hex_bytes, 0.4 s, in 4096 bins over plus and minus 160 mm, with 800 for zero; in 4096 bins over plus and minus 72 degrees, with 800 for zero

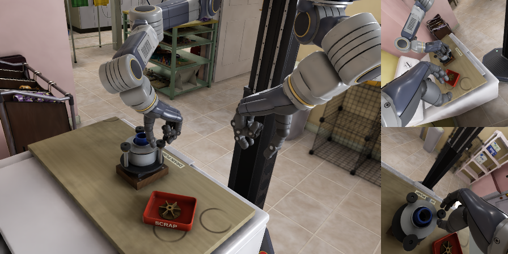R -47 422 663, 0 100 1, 74 -1 67, 28, tips 15 25 125, 23 68 125, 6 68 125, -10 40 66, -21 39 60. L 145 294 463, 0 100 0, 70 0 -71, 29, tips 15 -24 124, 24 -69 125, 6 -69 125, -10 -40 66, -21 -40 59. Base. Camera 567, 4 49 87, 100 -7 0

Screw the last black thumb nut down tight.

7FF7FE8088078009FBD3C7FE84D7FF8007CA8018007B2807800800800800800800802809802800800800B1A800800800800800800800800800800800800800800800800800800
